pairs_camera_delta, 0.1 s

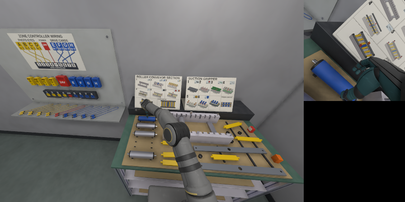R -32 112 875, 1 80 60, 14 -59 79, 56, tips 12 5 105, 17 74 106, 3 73 105. Base. Camera 714, 0 -80 -60

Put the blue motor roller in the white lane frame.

position x=-12 y=+12 z=+15 rotation rx=+0.0 ry=-3.1 rz=-1.7 grip=+1 thumb thumb_x=+0 thumb_y=+0 thumb_z=+0 index index_x=+0 index_y=+0 index_z=+0 middle middle_x=+0 middle_y=+0 middle_z=+0
